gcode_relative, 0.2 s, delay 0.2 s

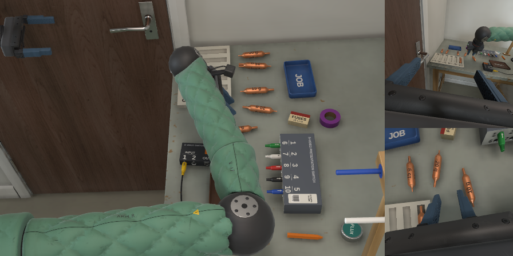R 840 -303 60, 34 -37 -86, -73 -68 0, 34. L 650 181 227, 69 -71 -13, -72 -68 -11, 110. Camera 89 -907 1144, 45 46 -77, 63 -77 -9

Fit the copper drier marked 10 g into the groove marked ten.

T1 G91 G1 X-5.1 Y-13.8 Z-1.2 A1.9 B1.9 C0.7 S33.8
T2 G91 G1 X-0.2 Y-0.6 Z0.2
